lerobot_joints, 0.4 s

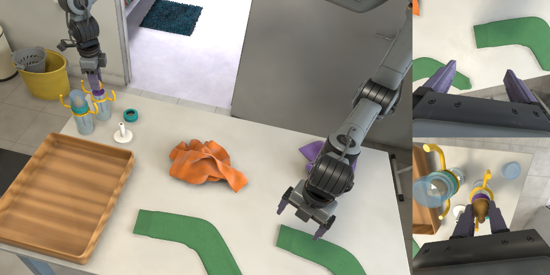R joints 46 53 -56 55 -72 -18 -50, 482 -518 166, 0 0 -100, -75 -66 0, 30. L joints 7 1 2 93 7 -101 -8, 473 275 184, 0 0 -100, 0 100 0, 94. Torso joints 666. Base. Camera 957 283 926, -54 -36 -76, -63 77 9
{"right_j1.pos": 45.5, "right_j2.pos": 52.8, "right_j3.pos": -56.3, "right_j4.pos": 55.1, "right_j5.pos": -71.9, "right_j6.pos": -17.9, "right_j7.pos": -50.0, "right_grip.pos": 32, "left_j1.pos": 7.2, "left_j2.pos": 1.5, "left_j3.pos": 1.5, "left_j4.pos": 93.5, "left_j5.pos": 6.6, "left_j6.pos": -100.7, "left_j7.pos": -8.2, "left_grip.pos": 100, "t1.pos": 666.0, "forward.pos": 0.0, "left.pos": 0.0, "turn_left.pos": 0.0}

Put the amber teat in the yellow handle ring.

{"right_j1.pos": 45.2, "right_j2.pos": 52.3, "right_j3.pos": -56.6, "right_j4.pos": 54.1, "right_j5.pos": -70.9, "right_j6.pos": -17.7, "right_j7.pos": -50.6, "right_grip.pos": 27, "left_j1.pos": 7.2, "left_j2.pos": 1.5, "left_j3.pos": 1.6, "left_j4.pos": 93.5, "left_j5.pos": 6.6, "left_j6.pos": -100.7, "left_j7.pos": -8.3, "left_grip.pos": 100, "t1.pos": 666.0, "forward.pos": 0.1, "left.pos": 0.1, "turn_left.pos": 0.0}
